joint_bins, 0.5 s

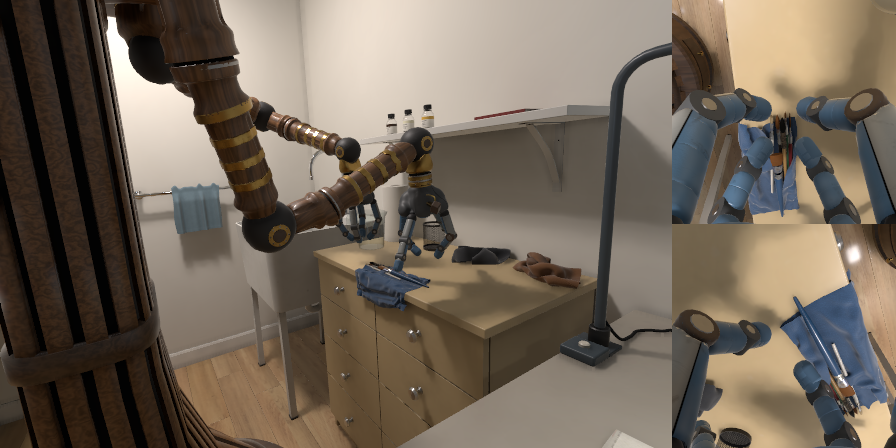R joints -53 20 52 105 -15 -110 -111, 633 -136 241, 11 2 -99, -29 96 -2, 38, tips 0 -30 177, 141 0 162, 0 27 176, -139 0 164. L joints 42 79 -116 108 64 -68 -60, 613 148 245, 10 0 -99, 71 70 7, 40, tips 0 30 179, 30 0 179, 0 -30 179, -30 0 178. Torso joints 464. Base. Camera 0 -781 494, 48 86 -18, 86 -50 -7

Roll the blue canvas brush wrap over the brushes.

124 133 130 122 124 128 150 63 128 125 129 131 128 126 128 132 130 125 128 126 128 128 128 128 128 128 128 53 128 128 128 128 128 128 128 128 128 128 128 128 128 128 128 128
